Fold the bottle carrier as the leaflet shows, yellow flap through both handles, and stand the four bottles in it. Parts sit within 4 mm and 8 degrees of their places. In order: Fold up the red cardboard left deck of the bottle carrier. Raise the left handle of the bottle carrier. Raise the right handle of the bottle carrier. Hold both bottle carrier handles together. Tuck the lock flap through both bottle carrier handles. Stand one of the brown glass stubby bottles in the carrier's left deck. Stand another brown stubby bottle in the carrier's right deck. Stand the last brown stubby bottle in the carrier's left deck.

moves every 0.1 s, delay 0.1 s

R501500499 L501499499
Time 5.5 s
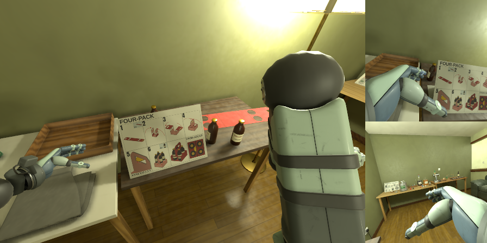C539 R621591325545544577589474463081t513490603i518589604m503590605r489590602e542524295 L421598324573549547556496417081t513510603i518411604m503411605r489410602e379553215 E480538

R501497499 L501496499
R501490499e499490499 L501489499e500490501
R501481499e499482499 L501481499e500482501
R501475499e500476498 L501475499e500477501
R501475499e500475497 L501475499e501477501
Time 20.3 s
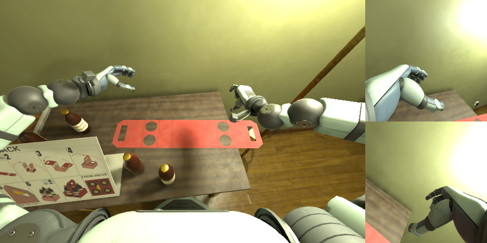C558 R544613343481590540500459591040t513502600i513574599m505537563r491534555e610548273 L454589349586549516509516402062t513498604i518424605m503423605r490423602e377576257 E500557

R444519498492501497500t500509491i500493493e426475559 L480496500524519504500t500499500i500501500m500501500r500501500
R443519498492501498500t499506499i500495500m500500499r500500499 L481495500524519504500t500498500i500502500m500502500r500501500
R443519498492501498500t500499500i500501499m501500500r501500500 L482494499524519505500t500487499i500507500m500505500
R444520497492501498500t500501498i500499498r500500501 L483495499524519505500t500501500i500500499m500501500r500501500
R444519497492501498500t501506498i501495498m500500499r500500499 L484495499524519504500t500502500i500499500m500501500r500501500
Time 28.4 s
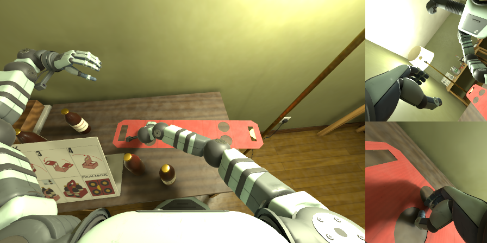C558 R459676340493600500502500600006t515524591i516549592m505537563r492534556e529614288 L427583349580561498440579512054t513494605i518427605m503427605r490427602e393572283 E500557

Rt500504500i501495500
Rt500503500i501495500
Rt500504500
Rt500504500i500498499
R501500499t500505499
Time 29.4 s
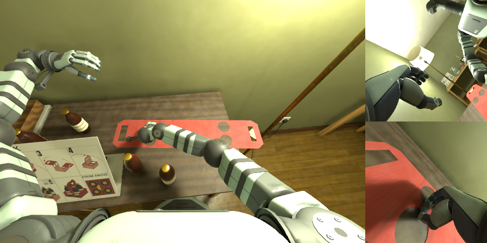C558 R458676340493600500502500600000t515534591i516543592m505537563r492534556e529614288 L427583350580561498440579512054t513494605i518427605m503427605r490427602e393572283 E500557

Rt503518486i504482485e494492503
Rt503518487i504483486m500500497r500500497e492485507
Rm500500497r500500498e489482507
Rr500500498e488482506
Rm500500497r500500498e487481505
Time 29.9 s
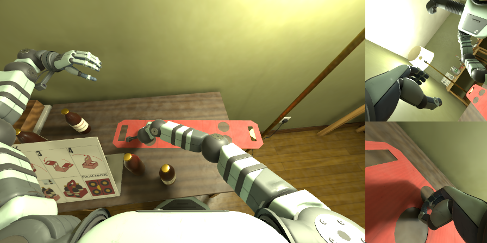C558 R458676340493600501502500600000t515534590i516541591m505537558r492534552e527609290 L427583349580561498440579512054t513494605i518427605m503427605r490427602e393572283 E500557

Rr500500498e488484503
R501498499m500500497r500500498
R501497499t502516489i503486489r500501498
R502494499500500502500t502511493i503490493m500500498r500501498 L501498498
R502490499500500503500t501506496i501495496m500500498r500501498 L501497498
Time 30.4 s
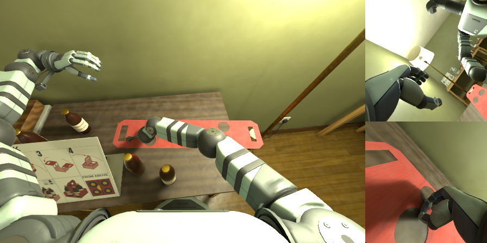C558 R458676340493600500502500600000t515534590i516541591m505537554r492534549e524603292 L427583349580561498440579512054t513494605i518427605m503427605r490427602e393572283 E500557

R502486499500500503500t500501499i500500499m500500498r500501498
R503480498500500505500t500500499m500501499r500501499 L502498498
R504472498500500507500t500500499i500500499m500501501r500501501 L501498498
R506464499500500509500m500500503r500500503
R507460499500500510500r500499503
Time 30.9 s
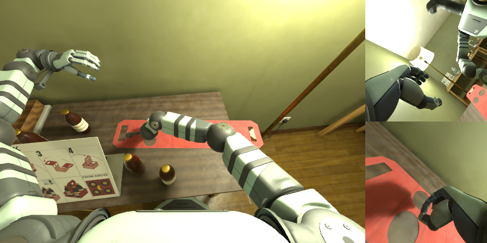C558 R460664340482598500502500600000t514533590i516543591m505537554r491536548e534601297 L427583349580561498440579512054t513494605i518427605m503427605r490427602e393572283 E500557

R509459499500500511500m500499503
R510458498500500511500m500500502
R512459498500500511500r500500501
R513460498500500511500t500502500i500498500
R514460499500500511500
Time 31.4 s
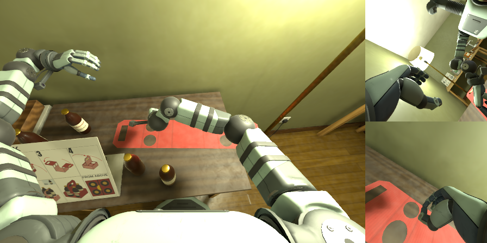C558 R463644340465594501502500600000t514533590i516543591m505537557r492535550e545598301 L427583349580561498440579512054t513494605i518427605m503427605r490427602e393572283 E500557

R516460499500500511500
R518462499500500511500i501498499
R519463499500500511500
R517467498500500510500
R513475498500500507500i500498499e518489502
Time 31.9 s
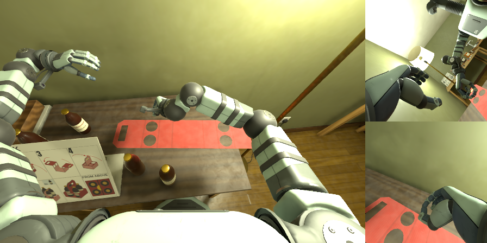C558 R472623340445584501502500600000t514533590i517543591m505537557r492535551e561594303 L427583349580561498440579512054t513494605i518427605m503427605r490427602e393572283 E500557

R508485498500500504500e512489502
R504492499
hold
hold
hold
R499504499500500499500t500501499i500499499
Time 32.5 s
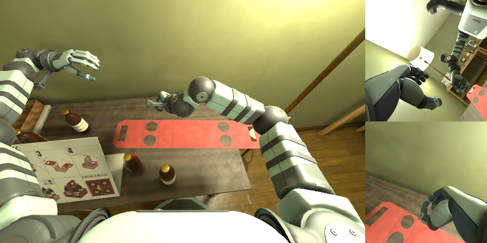C558 R474619340442582501502500600000t514533590i516543591m505537557r492535551e565590303 L427583349580561498440579512054t513494605i518427605m503427605r490427602e393572283 E500557

R497510499500500497500t500494502i499507501m500500502r500499502
R494519499500500493500t499484501i498518501r500499504
R491526499500500491500t499482500i497522500r500499504
R489531499500500490500t499486499i497517499m500500504r500500503
R490533499500500489500t500491500e476507499
